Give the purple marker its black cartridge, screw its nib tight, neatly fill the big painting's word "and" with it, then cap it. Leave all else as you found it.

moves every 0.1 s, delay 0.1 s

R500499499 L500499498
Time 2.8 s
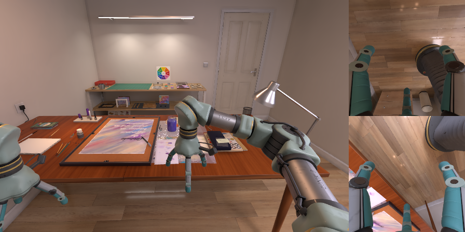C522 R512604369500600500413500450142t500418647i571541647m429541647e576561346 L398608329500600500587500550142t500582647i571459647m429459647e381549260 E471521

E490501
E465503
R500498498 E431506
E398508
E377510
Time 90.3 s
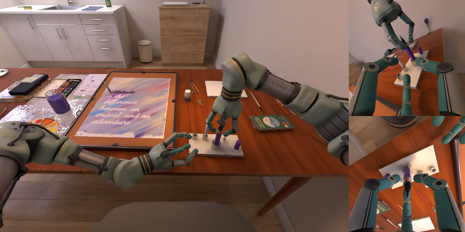C543 R544610352500600500445500584034t500475646i522513647m478513647e601567314 L515619339589500546546500411045t500530647i526485647m474485646e403581310 E500542

R501462499 L513500505
R506459500500496500500 L521502510
R515460501500490500500 L527503513
R530466503500479500500 L531504515
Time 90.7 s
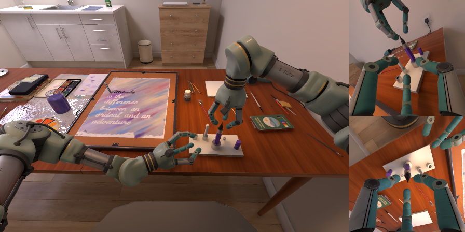C543 R545600353500600500444500583034t500475646i522513647m478513647e601561314 L519620341589500546546500411045t500530647i526485647m474485646e406582311 E500542

R544473505500468500500 L532504515500499500500
R554479507500460500500 L529503514
R558482507500457500500 L524502511
R560483508500456500500 L515501507
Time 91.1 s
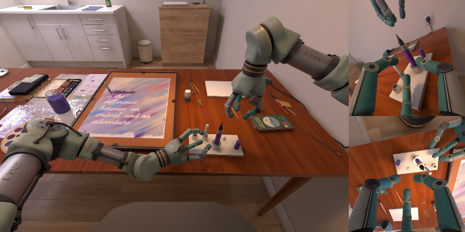C543 R558592355500600500420500560034t500475646i522513647m478513647e607552310 L528621346589500546546500411045t500530647i526485647m474485646e415584315 E500542

R558484507500456500500
R552486506500461500500 L502499501
R543488505501467500500
R528491503501478500500
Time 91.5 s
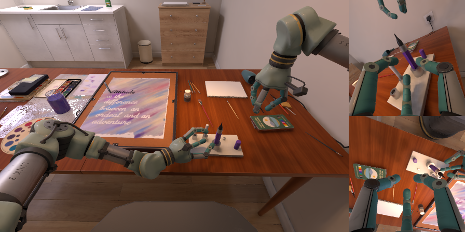C543 R578587358500600499401500514034t500475646i522513647m478513647e617544301 L531622348588500547547500412045t500530647i526485647m474485646e419585316 E500542

hold
hold
hold
hold
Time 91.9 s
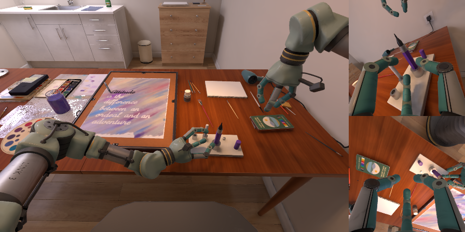C543 R582586358499600500400499504034t500475646i522513647m478513647e618543300 L531622348588500547547500412045t500530647i526485647m474485646e419585316 E500542

hold
hold
hold
R498499499 L498499499
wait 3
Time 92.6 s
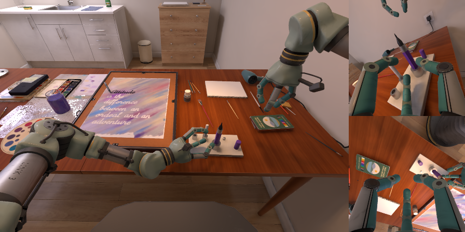C543 R581586358500600500400500504034t500475646i522513647m478513647e618543300 L531622348588500547547500412045t500530647i526485647m474485646e419585316 E500542

hold
L503498501
L508498503
L514498506
L518498508e520499506
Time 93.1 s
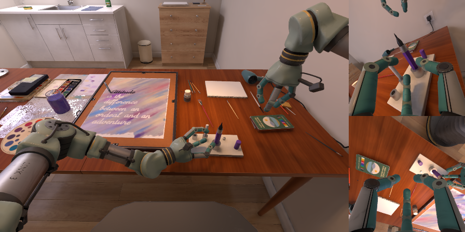C543 R581586358500600500400500504034t500475646i522513647m478513647e618543300 L532622348588500547547500412045t500530647i526485647m474485646e419585316 E500542

L519498509e522500506
L520498509e523499506
L518498509
L515498507
